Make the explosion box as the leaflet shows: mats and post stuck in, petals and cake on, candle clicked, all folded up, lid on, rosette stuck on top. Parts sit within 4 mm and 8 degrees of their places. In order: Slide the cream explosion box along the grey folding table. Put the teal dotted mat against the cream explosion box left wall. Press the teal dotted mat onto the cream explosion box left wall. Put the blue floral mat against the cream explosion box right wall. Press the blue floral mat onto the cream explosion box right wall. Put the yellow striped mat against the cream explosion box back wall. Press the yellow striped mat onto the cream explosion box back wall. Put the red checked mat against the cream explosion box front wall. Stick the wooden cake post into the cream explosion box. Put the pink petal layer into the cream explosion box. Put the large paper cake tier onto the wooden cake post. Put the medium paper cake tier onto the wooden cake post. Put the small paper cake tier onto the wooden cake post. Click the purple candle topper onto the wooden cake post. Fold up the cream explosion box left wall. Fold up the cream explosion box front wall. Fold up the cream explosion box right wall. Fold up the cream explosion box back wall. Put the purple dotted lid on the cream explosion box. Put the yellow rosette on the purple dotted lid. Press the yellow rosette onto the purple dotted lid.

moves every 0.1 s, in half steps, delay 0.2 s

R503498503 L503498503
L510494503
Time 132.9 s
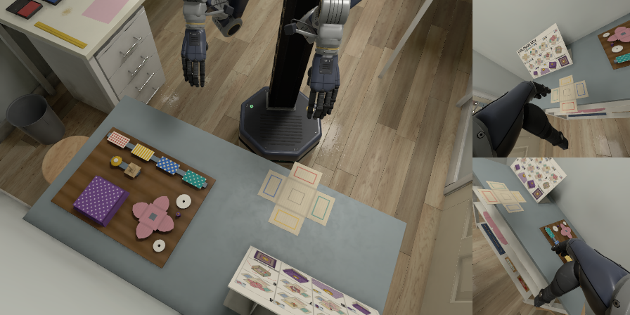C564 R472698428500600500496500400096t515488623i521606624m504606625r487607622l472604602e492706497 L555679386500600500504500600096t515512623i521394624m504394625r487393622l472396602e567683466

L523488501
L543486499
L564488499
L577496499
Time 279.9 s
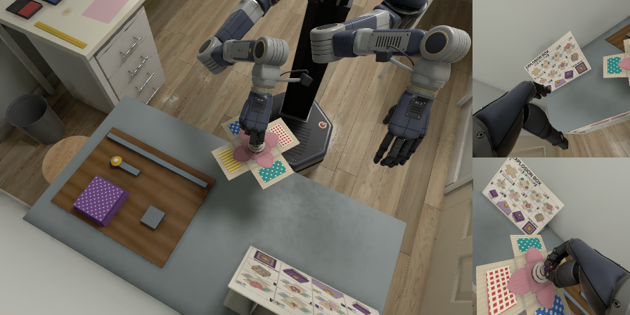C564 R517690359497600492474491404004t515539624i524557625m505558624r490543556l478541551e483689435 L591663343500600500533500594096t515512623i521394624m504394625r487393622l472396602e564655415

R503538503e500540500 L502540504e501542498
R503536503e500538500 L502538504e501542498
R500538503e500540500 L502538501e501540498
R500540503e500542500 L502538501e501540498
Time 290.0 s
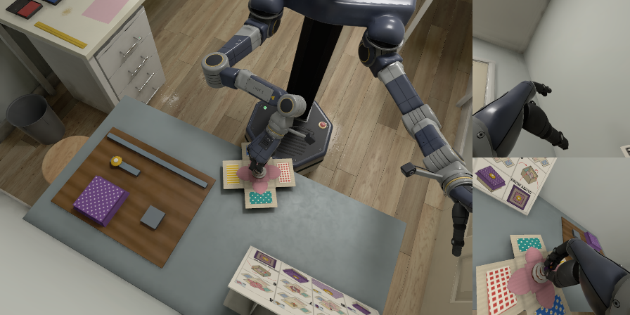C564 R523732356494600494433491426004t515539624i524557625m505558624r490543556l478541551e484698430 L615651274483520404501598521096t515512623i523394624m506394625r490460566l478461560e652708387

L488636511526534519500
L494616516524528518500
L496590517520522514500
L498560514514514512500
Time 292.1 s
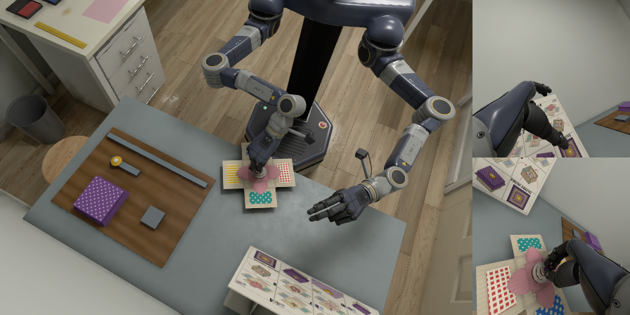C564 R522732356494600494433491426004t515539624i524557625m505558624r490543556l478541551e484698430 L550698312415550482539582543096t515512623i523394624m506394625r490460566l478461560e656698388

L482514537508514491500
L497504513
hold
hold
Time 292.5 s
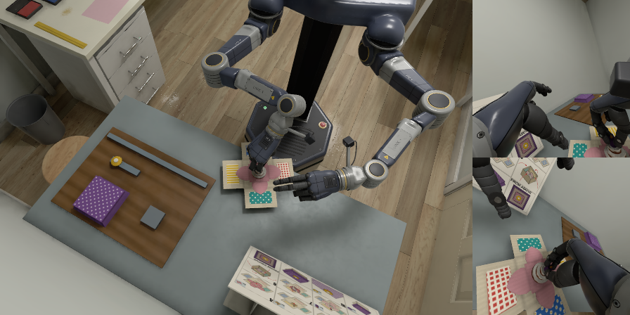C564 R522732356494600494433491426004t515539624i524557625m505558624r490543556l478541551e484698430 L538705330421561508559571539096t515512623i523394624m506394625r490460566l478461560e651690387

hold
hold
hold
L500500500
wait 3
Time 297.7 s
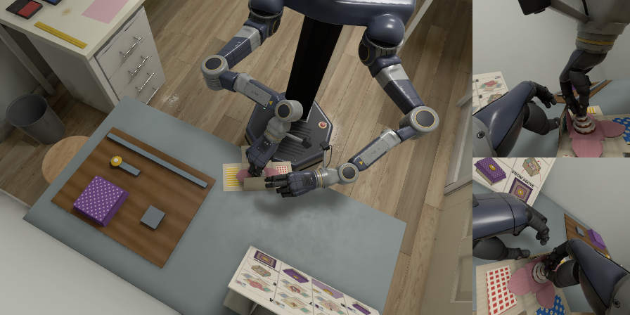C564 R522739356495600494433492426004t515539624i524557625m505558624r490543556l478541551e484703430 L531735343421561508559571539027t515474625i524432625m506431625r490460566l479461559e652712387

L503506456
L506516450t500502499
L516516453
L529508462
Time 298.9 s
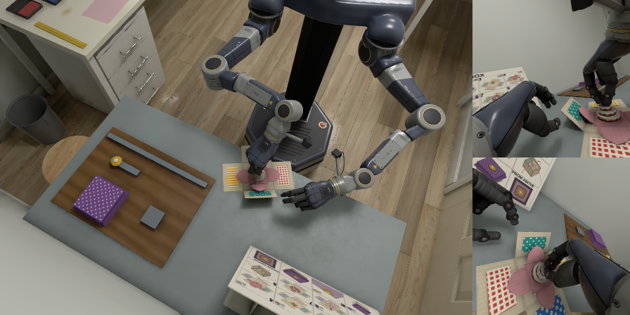C564 R522739356495600494433492426004t515539624i524557625m505558624r490543556l478541551e484703430 L544736332421561495552571548028t515475624i524432625m506431625r490460566l479461559e660714391

L504502558500468500500
L502502557500466500500
L502502557500466500500
L502502557501468498500
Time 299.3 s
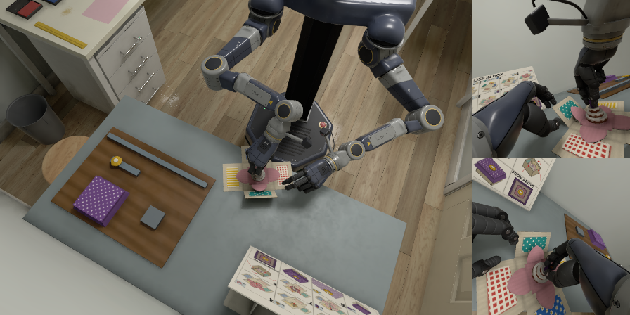C564 R522739356495600494433492426004t515539624i524557625m505558624r490543556l478541551e484703430 L546736344425561476538571559028t515475624i524432625m506431625r490460566l479461559e667727400

R500498503 L500502555501468498500e463572534
R500488503 L500502555498468499500e452568533
R500478500t503514495m500492497 L502502557498466499500e445564532
R500470503t502511496i498492497m500494498 L501502558500466500500e438556527
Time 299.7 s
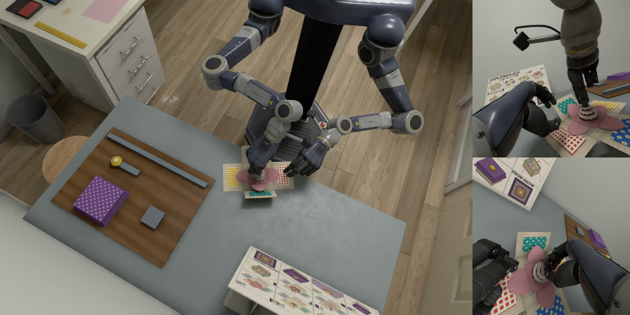C564 R522739356496600494433493426004t515539624i524557625m505558624r490543556l478541551e484703430 L547736356433561458522570567028t515475624i524432625m506431625r490460566l479461559e661746409

R500470503 L500502555500468500500
R500476503t502512496 L500502550500472500500
Rt502513496 L499502538498478499500
R502494501 L498504527500484497500
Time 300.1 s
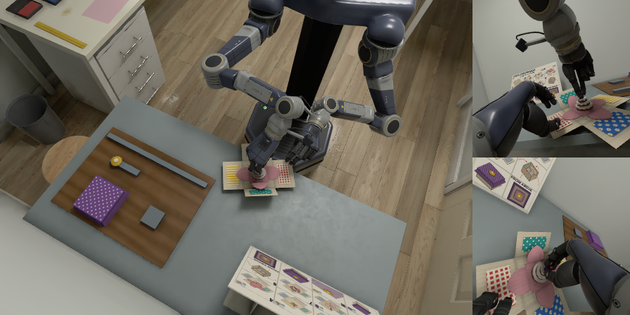C564 R522734356496600494433493426004t515538624i524557625m505558625r490543556l478541551e484700430 L548737367446561442504571571028t515475624i524432625m506431625r490460566l479461559e649758416

L498502514
Rt502514495m500493497 L499500504500498500500
hold
Rt502515495i498491497
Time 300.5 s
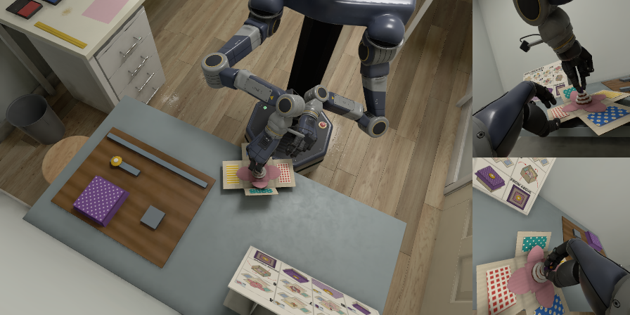C564 R522732356496600494433493426004t515538624i524557625m505558625r490543556l478541551e484699430 L548737373454562436496570571028t515475624i524432625m506431625r490460566l479461559e641762418

R499500502
L500502503
R499502502501500496500 L500514503
R496504502502500494500 L502528501500502500500e517502511
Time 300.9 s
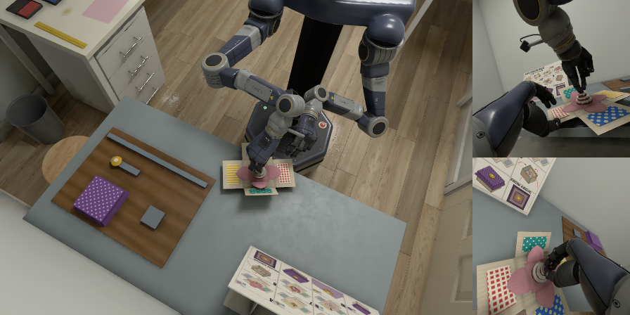C564 R522732356496600494433493426004t515538624i524557625m505558625r490543556l478541551e484699430 L548737373454561436496571571028t515475624i524432625m506431625r490460566l479461559e640762418

R494504500501500493500 L501538498e524502515
R494506500502500491500 L504540493500502500500e524502515
R494506500502500491500 L503528481
R497506500501500493500 L502512470
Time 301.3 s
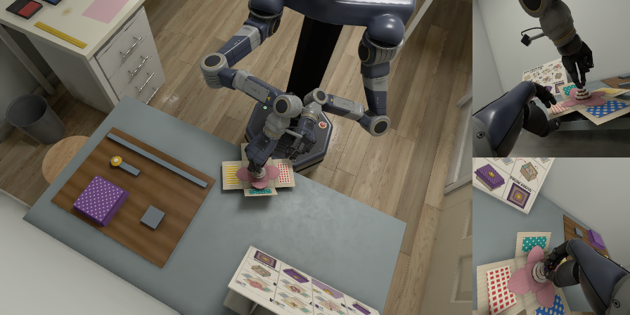C564 R522733356499600495433496426004t515538624i524557625m505558625r490543556l478541551e483700430 L549743372453561436496571571028t515475624i524432625m506431625r490460566l479461559e644763421

R499508502 L503502469
R499512502 L503498474
R500514503 L502498486
R502512501 L500498497
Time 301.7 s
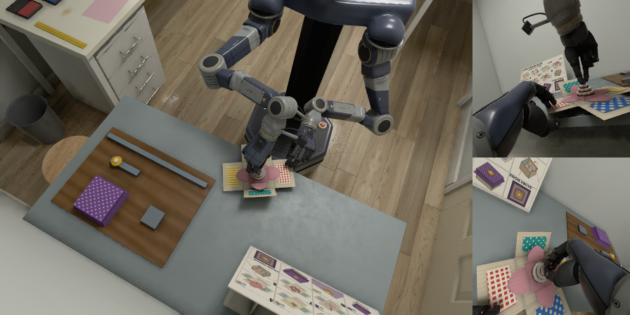C564 R521735355504600496433500426004t515538624i524557625m505558625r490543556l478541551e482702431 L549747367453562437497570571028t515475624i524432625m506431625r490460566l479461559e646762421

R502510501500500503500
R503508503
R505508504500500506500e507496495
R506508502501500508500t502516494e507492495
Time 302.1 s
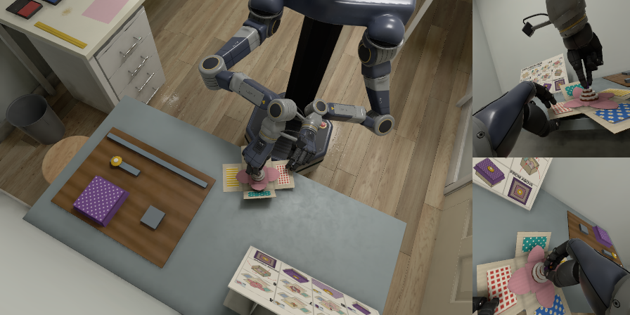C564 R521738355504600496433500426004t515538624i524557625m505558625r490543556l478541551e482704431 L549747364453562437497570571028t515475624i524432625m506431625r490460566l479461559e647762420

R504508501501500508500t502518493i497490496m500492496
R503510503499500507500i497489496m500491496 L500498503t501499500
L497486500502496501500
L493476499503492503500
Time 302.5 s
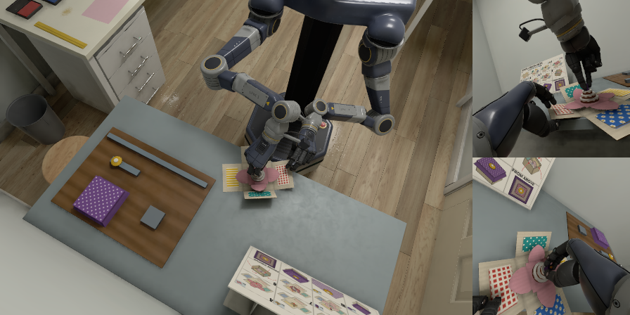C564 R522739355499600496433496426004t515539624i524556625m505558625r490543556l478541551e484703430 L549747365453561437497570571029t515476624i524432625m506431625r490460566l479461559e647762420

L487472500507488504500
L484470500507486504500t501498500
L479472500507486504500
L476474501507486504500
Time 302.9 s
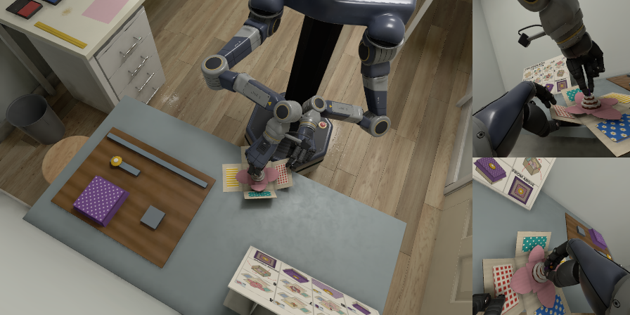C564 R522739355497600495433494426004t515539624i524556626m505558624r490543556l478541551e484702430 L548742364455563436492568573029t515476624i524432625m506431625r490460566l479461559e640762418

L474478499508486506500t501497500
L472482500508486506500
L469488500506486505500e441476471
L466492500506486505500
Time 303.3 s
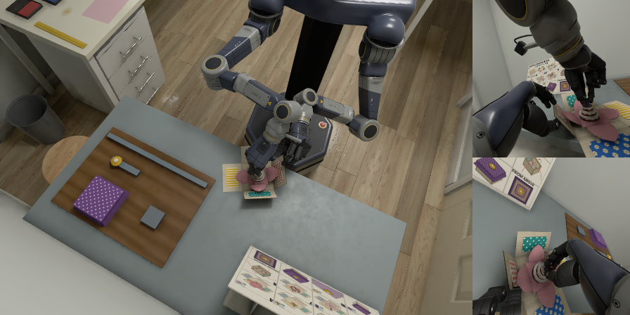C564 R522739355497600495433494426004t515539624i524556626m505558624r490543556l478541551e484702430 L543737364460565435482563575029t515476624i524432625m506431625r490460566l479461559e628759411

L467496499506486505500
L472500500505490504500
L483500501
L497500500
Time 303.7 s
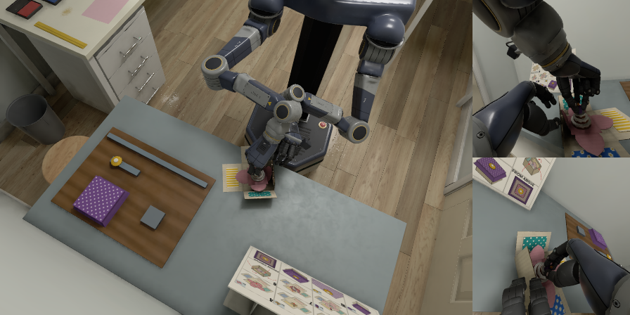C564 R522739355497600495433494426004t515539624i524556626m505558624r490543556l478541551e484703430 L536736364464567435471558576027t514474624i524432625m506431625r490460566l479461559e615754407

L513498500497504500500t502501500
L527500502495508496500
L536504501494512495500t502502500
L538506501492516494500
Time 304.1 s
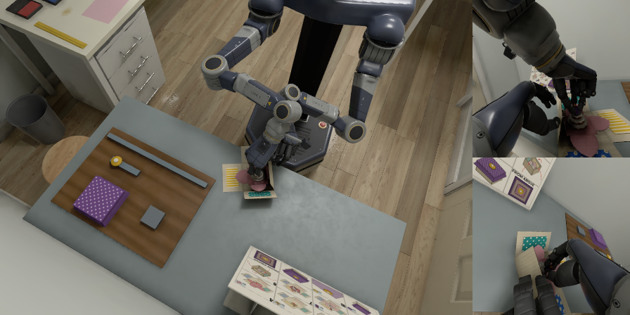C564 R522739355497600495433494426004t515539624i524556626m505558624r490543556l478541551e484703430 L535735364464567435470558576026t515473624i524432625m506431625r490460566l479461559e614754406

L537512503492518494500e572520524
L533516507491516495500t499501500e569520530
L532510521493512496500e551520533
L528498534497508497500e532518530
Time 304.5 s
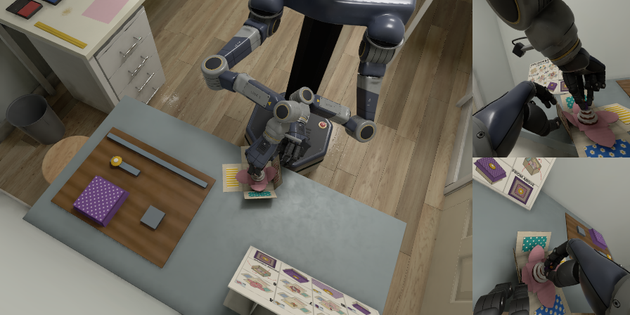C564 R522739355497600495433495426004t515539624i524556626m505558624r490543556l478541551e484703430 L543737364460565435481563575028t517474624i524432625m506431625r490460566l479461559e627759411

L525486545t499500500e514512520
L523472548e498504506
R502502501 L514452536e480492483
R502498501 L507438519e467480464
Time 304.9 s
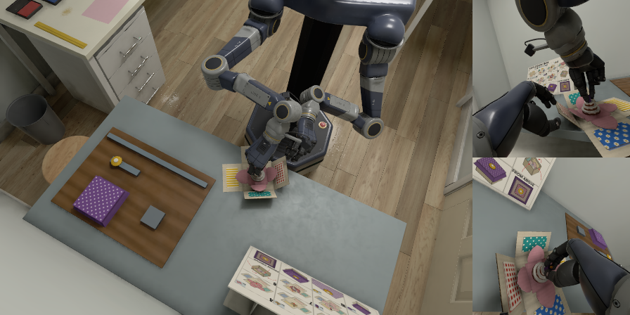C564 R522739355497600495433494426004t515539624i524556626m505558624r490543556l478541551e484703430 L549737371457564436488566574028t516475624i524432625m506431625r490460566l479461559e635762417

R502498501 L504446508e467476464
L502462504
L500478503
hold
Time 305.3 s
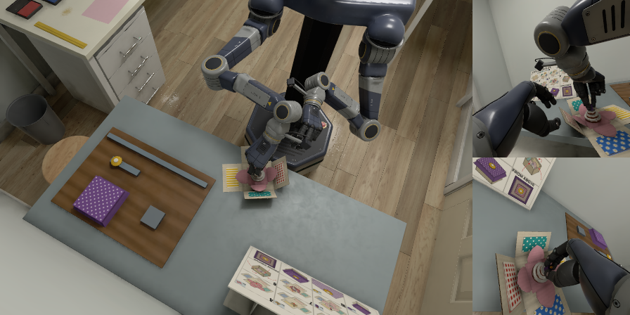C564 R522739355497600496433495426004t515539624i524556626m505558625r490543556l478541551e484702430 L551726376457564436488566574028t515475624i524432625m506431625r490460566l479461559e630759412

hold
hold
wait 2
L502502501
hold
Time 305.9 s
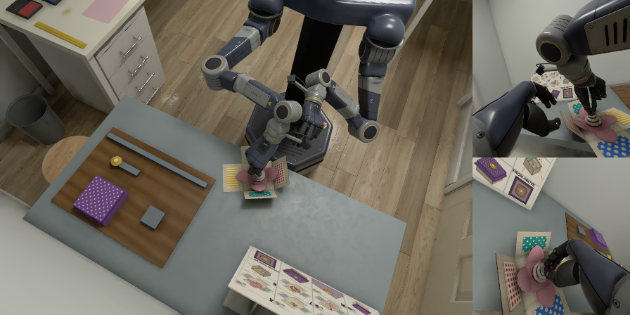C564 R522739355497600496433495426004t515539624i524557626m505558625r490543556l478541551e484702430 L551723376457564436488566574028t515475624i524432625m506431625r490460566l479461559e628758410

hold
L500498500
hold
Rt501513495i498492497m500493497
Rt500505499i499497499m500498499
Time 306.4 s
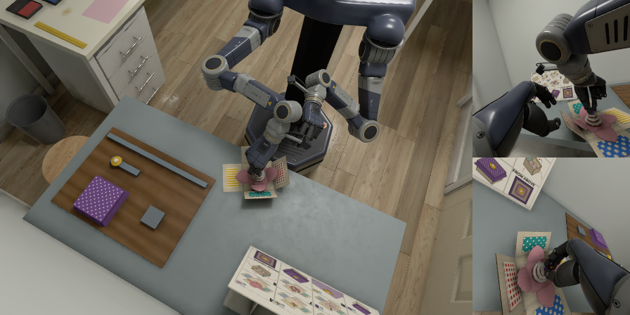C564 R522739355497600496433495426004t515539624i524557626m505558625r490543556l478541551e484702430 L551724375457564436487566574028t515475624i524432625m506431625r490460566l479461559e628758410

Rt500499500i500501500m500501500
Rt500498500i500502500m500502500
R500500503t500497500i500503500m500503500
Rt500496500i500504500m500504500
Rt500489500i500511499m500511500r500498504l500499502
Ri500509500m501508500r500499504l501498505
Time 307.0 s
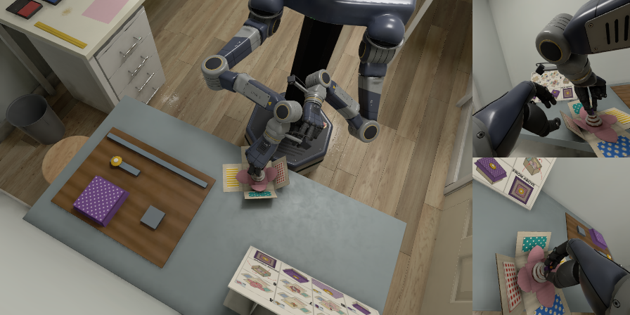C564 R522739355497600496433495426009t514536624i524559626m505561625r490543556l478541551e484702430 L551724375457564436487566574028t515475624i524432625m506431625r490460566l479461559e628758410

Ri500506500m501504500r500498507l500499504
Ri500501500
R500496503r500500503l500500502
R500482503r500500502
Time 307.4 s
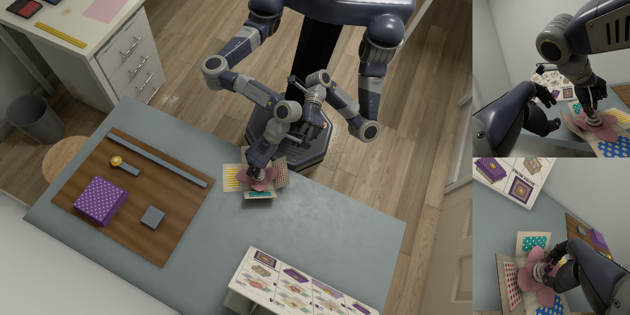C564 R522739355497600496433495426028t514526624i524569626m506570625r490541560l478540555e484702430 L551724375457564436487566574028t515475624i524432625m506431625r490460566l479461559e628758410

R500462503r500500502
R500442503499494502500l501500502
R499434507496488505500t501500500r500500502e492464506
R494446516492480506500
